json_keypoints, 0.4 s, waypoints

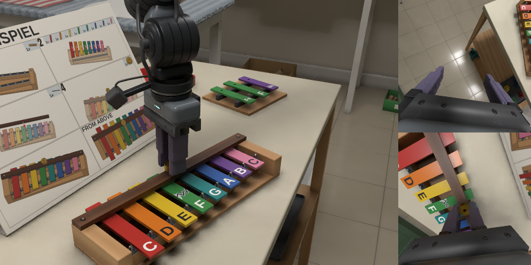R 598 -332 73, 0 0 -100, -16 -99 0, 24. L 457 93 164, 39 -15 -91, -26 -97 5, 94. Base. Camera 1030 160 474, -63 -62 -47, -71 70 2
{"right": {"points": [598.0, -332.7, 193.3, 601.8, -310.7, 73.3, 594.8, -354.3, 73.2]}, "left": {"points": [410.0, 111.7, 273.2, 442.5, 38.2, 167.4, 471.7, 148.2, 161.4]}, "base": [0.0, 0.0, 0.000]}

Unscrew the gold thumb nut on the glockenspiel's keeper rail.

{"right": {"points": [597.5, -332.4, 191.2, 590.9, -304.1, 71.0, 604.5, -362.1, 71.4]}, "left": {"points": [409.4, 111.9, 273.0, 441.9, 38.4, 167.2, 471.1, 148.4, 161.2]}}
